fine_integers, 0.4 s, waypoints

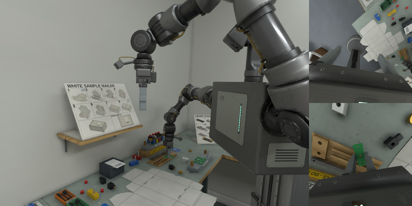R 242 -638 57, 0 -1 -100, 3 100 -1, 25. L 456 9 523, 0 0 -100, 0 -100 0, 110. Camera 467 640 605, -8 -99 -12, -100 8 3
24209,-63827,5684,-421,-31375,84,2496,45595,876,52273,-31401,-15,-8,11000

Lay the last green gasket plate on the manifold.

15872,-64647,6567,11081,-29389,-64,1901,45754,927,52203,-31408,-45,8,11000
